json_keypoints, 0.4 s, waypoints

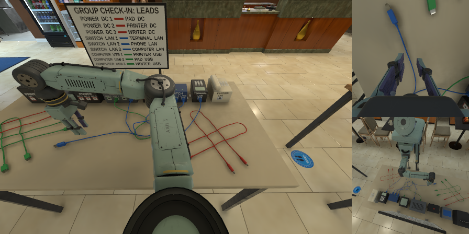R 584 409 870, 0 0 -100, 100 1 0, 31. Base. Head 0 46. Camera 237 0 1295, 70 0 -72, 0 -100 0
{"arm": {"points": [583.9, 409.0, 990.0, 558.5, 408.3, 870.0, 609.4, 409.0, 870.0]}, "base": [0.0, 0.0, 0.000], "head": [-0.001, 0.801]}

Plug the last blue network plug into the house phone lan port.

{"arm": {"points": [542.7, 497.3, 988.1, 519.1, 489.1, 867.9, 566.9, 506.6, 868.2]}, "base": [0.2, 0.0, 0.000], "head": [0.001, 0.801]}
